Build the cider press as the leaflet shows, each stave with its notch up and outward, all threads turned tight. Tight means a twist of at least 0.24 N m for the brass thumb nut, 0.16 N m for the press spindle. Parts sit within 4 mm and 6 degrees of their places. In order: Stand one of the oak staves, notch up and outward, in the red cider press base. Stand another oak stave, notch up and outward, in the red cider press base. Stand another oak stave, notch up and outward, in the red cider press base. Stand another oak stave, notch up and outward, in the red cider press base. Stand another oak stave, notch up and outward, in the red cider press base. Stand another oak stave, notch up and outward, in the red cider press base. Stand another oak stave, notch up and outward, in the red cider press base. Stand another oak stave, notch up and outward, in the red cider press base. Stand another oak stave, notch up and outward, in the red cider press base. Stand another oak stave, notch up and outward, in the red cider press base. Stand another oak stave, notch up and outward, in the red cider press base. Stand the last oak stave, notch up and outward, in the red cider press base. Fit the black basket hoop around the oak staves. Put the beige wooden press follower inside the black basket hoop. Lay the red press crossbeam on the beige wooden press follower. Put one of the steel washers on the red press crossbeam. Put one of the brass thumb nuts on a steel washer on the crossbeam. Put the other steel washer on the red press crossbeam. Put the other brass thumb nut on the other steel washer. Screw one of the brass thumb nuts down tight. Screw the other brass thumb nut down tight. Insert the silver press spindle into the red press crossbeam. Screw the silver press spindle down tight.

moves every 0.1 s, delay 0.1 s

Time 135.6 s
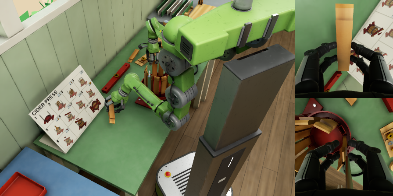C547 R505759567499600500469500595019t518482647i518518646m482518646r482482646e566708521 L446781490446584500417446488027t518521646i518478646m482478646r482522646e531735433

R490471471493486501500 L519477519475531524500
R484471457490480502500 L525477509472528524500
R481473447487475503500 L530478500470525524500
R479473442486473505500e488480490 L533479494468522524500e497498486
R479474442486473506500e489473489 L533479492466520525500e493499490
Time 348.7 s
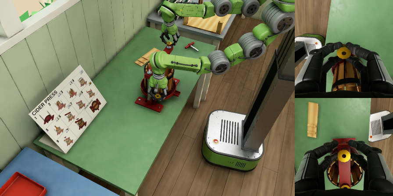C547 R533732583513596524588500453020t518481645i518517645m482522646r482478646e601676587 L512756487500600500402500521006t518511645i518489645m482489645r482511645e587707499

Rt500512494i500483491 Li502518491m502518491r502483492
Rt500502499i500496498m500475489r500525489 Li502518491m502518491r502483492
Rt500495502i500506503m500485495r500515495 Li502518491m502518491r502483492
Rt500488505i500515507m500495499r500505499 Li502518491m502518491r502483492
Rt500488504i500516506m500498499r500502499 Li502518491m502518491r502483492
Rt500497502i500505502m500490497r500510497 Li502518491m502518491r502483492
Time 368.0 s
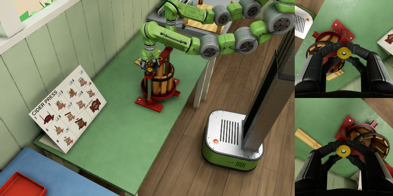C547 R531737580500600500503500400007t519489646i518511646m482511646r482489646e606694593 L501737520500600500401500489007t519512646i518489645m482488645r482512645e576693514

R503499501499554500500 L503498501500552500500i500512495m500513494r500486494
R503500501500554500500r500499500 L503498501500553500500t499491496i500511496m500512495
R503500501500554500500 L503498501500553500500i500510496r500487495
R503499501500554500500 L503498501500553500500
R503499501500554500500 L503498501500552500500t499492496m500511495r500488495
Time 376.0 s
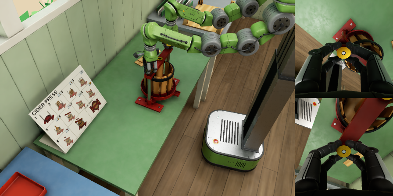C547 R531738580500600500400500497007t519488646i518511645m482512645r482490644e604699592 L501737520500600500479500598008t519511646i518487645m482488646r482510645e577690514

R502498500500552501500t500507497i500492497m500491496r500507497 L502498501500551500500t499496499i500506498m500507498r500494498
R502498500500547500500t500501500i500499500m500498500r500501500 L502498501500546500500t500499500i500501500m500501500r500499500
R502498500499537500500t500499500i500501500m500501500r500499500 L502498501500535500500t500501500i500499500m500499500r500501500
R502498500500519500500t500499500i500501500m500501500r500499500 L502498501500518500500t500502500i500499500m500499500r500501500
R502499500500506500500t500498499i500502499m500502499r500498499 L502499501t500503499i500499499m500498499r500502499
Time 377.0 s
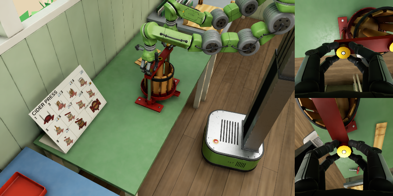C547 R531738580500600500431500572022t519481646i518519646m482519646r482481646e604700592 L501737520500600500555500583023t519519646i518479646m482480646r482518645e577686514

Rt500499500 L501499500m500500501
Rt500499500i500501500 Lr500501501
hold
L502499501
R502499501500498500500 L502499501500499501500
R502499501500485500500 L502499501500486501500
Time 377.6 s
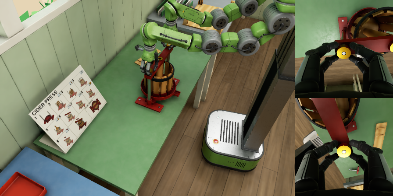C547 R531738580500600500431500572026t518479647i518521646m482521647r482479646e604700592 L501737520500600500555500583025t518521646i518479647m482479647r482521647e577686514

R502498501500468500500 L502499501500469500500
R503499501500455500500 L502499501500455500500
R502499501500447500500 L502498500500448500500
R502499501499443500500 L502498500500445500500
R502498501499443500500 L502499500500444500500
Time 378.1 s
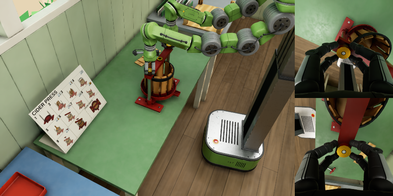C547 R532738580500600500400500508026t518479647i518521646m482521647r482479646e604699592 L501737520500600500488500599025t518521646i518479647m482479647r482521647e577689514

R502499501500443500500 L502499501500443500500
R502499501500442500500 L502498501500443500500
R502498501500442500500 L502498501500443500500
R502499501500443500500 L502499501500443500500
R502499500500443501500 L502499501499444500500
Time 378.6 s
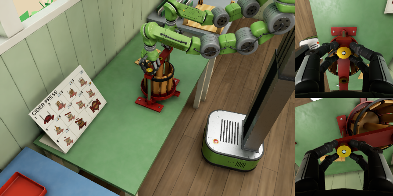C547 R532738580500600500445500416026t518479647i518521646m482521647r482479646e605697593 L501737520500600501407500538025t518521646i518479647m482479647r482521647e576692514

R502499500500443500500 L502499501499444500500
R502499501500442500500 L502499501500443500500
R502499501500442500500 L502499500500443500500
R502499501500443500500 L502498500500444500500
R502498501500443500500 L502499500500444500500
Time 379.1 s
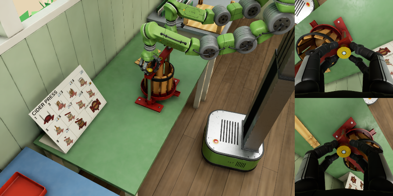C547 R532738580500600500547500412026t518479647i518521646m482521647r482479646e606694593 L501737520500600500421500438025t518521646i518479647m482479647r482521647e576695514

R502499501500443500500 L502498500500443500500
R502500501500442500500 L502498501500443500500
R502499501500442500500 L502498501500443500500
R502499501499443500500 L502499501500444500500
R502499501499443500500 L502499500500444500500
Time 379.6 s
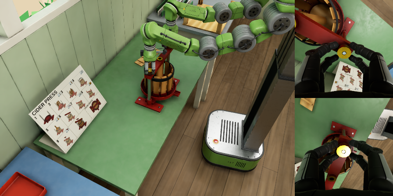C547 R532738580500600500600500499026t518479647i518521646m482521647r482479646e607690593 L501737520500600500515500401025t518521646i518479647m482479647r482521647e575696514

R502499501500443501500 L502498500500443500500
R501499501500442501500 L502498500500443500500
R502499500500442500500 L503499501500444500500
R502499501500443500500 L502498501500444501500
R502499501500443500500t500502500i500499500m500498500r500501500 L502499501500444500500t500499500i500502500m500502500r500498500
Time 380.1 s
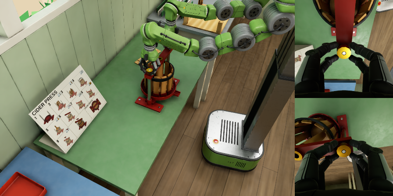C547 R532738580500600500549500587026t518479647i518521646m482521647r482479646e607685593 L501737520500600500593500463025t518521646i518479647m482479647r482521647e575697514

R502499501500447500500t500505500i500496500m500495500r500504500 L502498501500448500500t500496500i500505500m500506500r500495500
R502499501500454500500m500495500 L503499501500455500500r500494500
R502499501499471500500t500505500i500496500m500494500r500504500 L503498501500471500500t500496501i500505500m500506500r500494500
Ri500496500r500505500 L502498500500488500500t500496501i500504500
R501499501500498501500t500502499m500496498r500503499 L502498500t500495498i500509497m500510496r500491496
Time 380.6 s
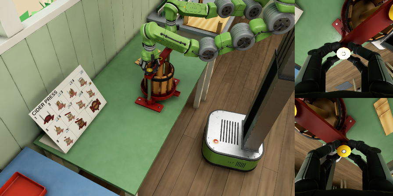C547 R532737580500600500475500597016t518485647i518517646m482516647r482483646e608681593 L501737520500600500593499538015t518516647i518485647m482484647r482515647e575697514

Rt500510495i500485494m500485493r500515494 Lt500498500i500501500m500502499r500499500
Rt500514493i500480491m500480490r500519491
Rt500513494i500481491m500481491r500519491 Lr500501500
R502498500t500514494i500479489m500480490r500522489 Lt500495498i500507498m500508497r500492497
Ri500478489m500479490r500523489 L503498501t500492496i500512495m500513495r500487495
Rt499514494r500522489 Lt500494497i500509496m500510496r500491496
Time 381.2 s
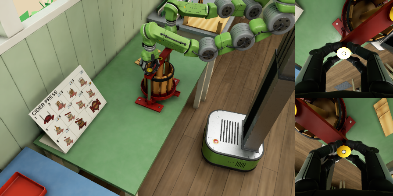C547 R532738580500600500474500597006t519490644i518512645m482510644r482488645e608681593 L501737520500600500593499538009t518513647i518488646m482486647r482513646e575697514

Lt500497499i500505498m500507498r500495498
Rm500479489r500522489 Lt500498499i500503499m500506498r500496498
Li500504499m500507498
R502498501500507500500t499510495i500481491m500482491r500518491 L503497501500507500500m500506498
R502498501500523500500i500483492m500484492r500517492 L503497501500523500500i500505498m500508497r500494498
R502498501500539500500t499509496i500484493m500485493r500516493 L502498501500538500500t500497499i500506497m500508497
R502498501500549500500t499509496r500515493 L502498501500549501500i500507497r500493498
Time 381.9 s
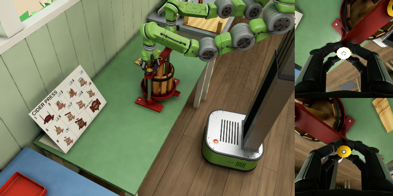C547 R532738580500600500489500599006t519490645i518512645m482510645r482488645e608682593 L501737520500600500597499524008t519513646i518488646m482487647r482512646e575697514

R502498501500554500500r500516493 L503498501500554501500
R502498501500556500500t499509496m500486494r500515493 L503498501500556500500i500506498
R502498501500557500500t499508496i500485493 L503498501500557500500
R502499501500557500500m500487494r500514493 L503498501500557500500t499498499i500504498m500505498r500494498
R502498501500557500500i501486494r501514494 L503498501499557500500r500495498
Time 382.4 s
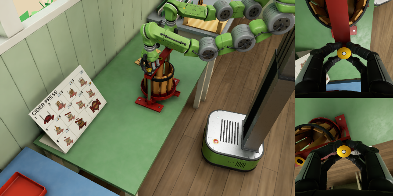C547 R532738580501600500577499564007t519490645i518512645m482510645r482488645e607687593 L501737520500600500573500432008t519513646i518489646m482487646r482513646e575697514

R502498501500556500500i501485493m501486493r501515493 L503498501499557500500i500503499m500504499
R502499501500556500500t499510495i501484492m501484492r501517492 L502498501500557500500i500504498m500505498r500494497
R502498501500557500500t499511495i501483492m501483492 L502498501500556500500t500496498i500507497m500508497r500491496
R502498501500557500500i501482491r501518491 L503498501500556500500t500495498i500508497m500509496r500490496
R502498501500557500500t499512494m501482491r501519490 L502498501500557500500t500493497i500510496m500511495r500488495
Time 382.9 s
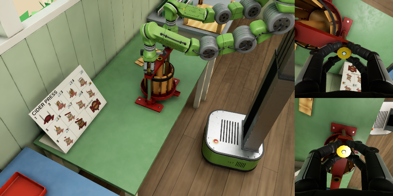C547 R532738580500600500594500465007t519489645i518512645m482510645r482488645e606692593 L501738520500600500477500403008t519513646i518489646m482488646r482512646e576695514

R502498501500556500500t499512495m501482491r501519491 L502497501500557500500t499492497i500512495m500513494r500485494
R502498501500557500500i501481491m501482491r501519491 L502497501500557501500t499492497i500513495
R502498501500557500500i501481491m501482491r501519491 L502497501500556501500
R502498501500556500500 L502497501500557500500t499493497i500512495m500512495r500488495
R502498501500556500500t499510495i501484492m501484492r501517492 L502497501500557500500t499494498i501510496m501510496r501489496
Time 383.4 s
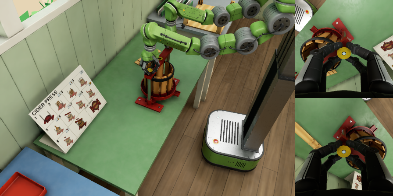C547 R531738580500600500516500401006t519490645i518512645m482510645r482488645e606696593 L501738520500600500404500471007t519512645i518489646m482488646r482511646e576693514

R502498501500557500500t499509496i501485493m501485493r501516493 L502497501500557500500t499495498i501509496m501509496r501491496
R503498501500557500500i501486494m501486494r501515493 L502497501500557500500t499496499i501508497m501508497
R503498501500557500500i501486494m501486494r501515493 L502498501500557500500t499497499i501507497m501507497r501493497
R502498501500557500500t499508496i501486494m501486494r501514493 L503497501500557500500i501506498m501506498r501494498
R502498501500556500500i501486494m501487494r501514494 L503497501500556500500t499499499i501505498m501505498r501495498
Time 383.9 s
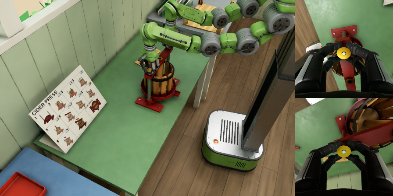C547 R531738580500600500422500438007t519489645i518512645m482510645r482488645e605698593 L501738520500600500428500570007t519512646i518488646m482488646r482511646e577690514

R503498501500556501500i501487494m501487494r501514494 L502498502501556500500i501504498m501504498r501496498
R503498501500557501500t499510495i501485493m501485493r501516492 L502498502501557500500t499499500i501504499m501503499r501496499
R502499501500555500500t500506498i501491496m501491496r501510496 L503498501500555500500i500503499m500503499r500498499
R502499501499549500500t500501500i500498500m500498500r500502500e497497500 L503498501500549500500t501500500i500501500m500501500r500499500e497505500
R502498501500538500500t500499500i500501500m500501500r500499500 L502498501500537500500t500501500i500500499m500500499r500501500
